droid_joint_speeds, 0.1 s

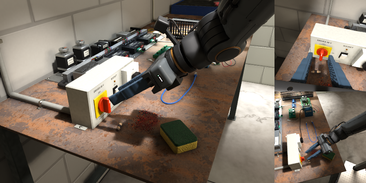R joints -6 0 143 -75 -32 47, 559 191 101, 56 58 -59, 71 -70 -1, 42. Torso joints 492. Camera 49 356 395, 81 -34 -47, -40 -92 -3

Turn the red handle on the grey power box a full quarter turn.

[-0.05, 0.40, 0.05, 1.02, -0.40, -1.00, 0.77, 0.000]
